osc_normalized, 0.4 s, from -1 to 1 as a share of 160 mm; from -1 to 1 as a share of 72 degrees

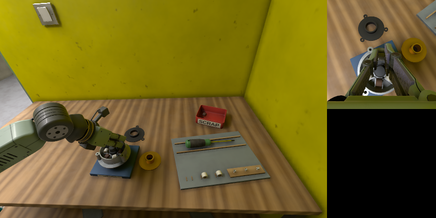R 673 149 90, 57 -13 -81, -22 -98 -1, 13. Base. Camera 359 -165 511, 75 30 -58, 33 -94 -6

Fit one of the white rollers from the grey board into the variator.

[0.001, 0.001, -0.026, 0.000, 0.000, 0.003, 0.82, 0.000, 0.000, 0.000]
